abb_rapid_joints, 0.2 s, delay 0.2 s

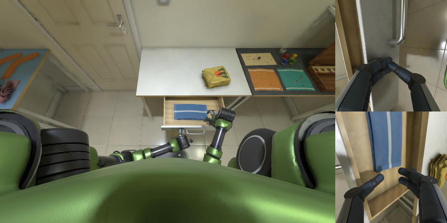R joints 23 -18 120 -1 -104 -25, 405 -321 807, 61 2 -79, 79 3 61, 31, tips 0 -24 146, 12 24 146, -12 23 146. L joints -70 -7 91 -7 -80 62, 311 -109 711, 74 -11 -67, -66 11 -75, 0, tips 0 2 144, 12 -6 146, -12 -5 146. Torso joints 619. Base. Head 0 66. Camera 91 -1 1602, 41 0 -91, 0 -100 0
T_ROB_R: MoveAbsJ [22.8,-17.9,119.8,-1.0,-103.7,-24.9], vmax, fine, tool0;
T_ROB_R: g_MoveTo 30.9;
T_ROB_R: Set_thumb [0.0,-24.4,145.6];
T_ROB_R: Set_index [11.5,23.7,146.2];
T_ROB_R: Set_middle [-11.5,23.4,146.5];
T_ROB_L: MoveAbsJ [-70.1,-6.6,90.9,-7.4,-80.5,62.1], vmax, fine, tool0;
T_ROB_L: g_MoveTo 0.0;
T_ROB_L: Set_thumb [0.0,2.4,144.1];
T_ROB_L: Set_index [11.5,-6.1,146.1];
T_ROB_L: Set_middle [-11.5,-5.2,145.7];
Set_torso [619.5];
Set_base [0.0,0.0,0.0];
Set_head [-0.1,66.0];

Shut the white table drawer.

T_ROB_R: MoveAbsJ [22.9,-17.8,119.7,-1.0,-103.7,-24.9], vmax, fine, tool0;
T_ROB_R: g_MoveTo 31.1;
T_ROB_R: Set_thumb [0.0,-24.9,145.5];
T_ROB_R: Set_index [11.5,24.4,146.1];
T_ROB_R: Set_middle [-11.5,23.8,146.4];
T_ROB_L: MoveAbsJ [-65.9,-5.1,87.0,-11.4,-75.0,59.3], vmax, fine, tool0;
T_ROB_L: Set_thumb [0.0,2.7,144.3];
T_ROB_L: Set_middle [-11.5,-6.1,146.0];
Set_base [-0.4,0.0,0.0];
